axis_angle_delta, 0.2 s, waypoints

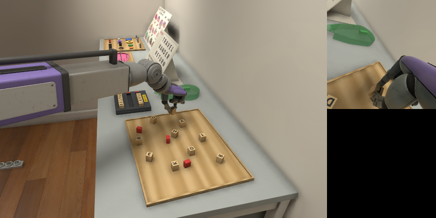R 787 142 912, 7 1 -100, 99 15 7, 1, tips 15 32 122, 16 63 122, 7 33 73, -8 28 67, -17 31 59. Base. Camera 329 -473 1385, 47 70 -53, 83 -55 1

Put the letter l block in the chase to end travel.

position: -0.1 6.6 0.0; rotation: 0.00 -0.23 -0.97 6.7; gripper: 0.0; thumb: 0.1 0.8 -0.2; index: 0.1 -0.6 -0.2; middle: 0.0 0.0 0.0; ring: 0.0 0.0 -0.2; little: 0.0 0.0 0.2
base: 0.0 0.0 0.0
